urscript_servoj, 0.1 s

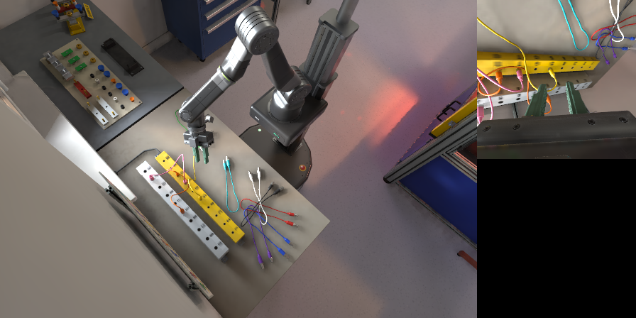R joints 17 37 93 52 50 -72, 537 -51 179, 36 52 -78, -42 83 36, 31. Torso joints 507. Base. Camera 808 355 1302, -31 -25 -92, -71 71 5
servoj([0.3038, 0.6403, 1.6291, 0.9057, 0.8710, -1.2625])
rq_move(184)
set_torso([0.507])
set_base([0.000, 0.000, 0.0000])

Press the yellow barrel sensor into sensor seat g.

servoj([0.3667, 0.6843, 1.5690, 0.6603, 1.0403, -0.9445])
set_base([0.000, 0.000, 0.0001])
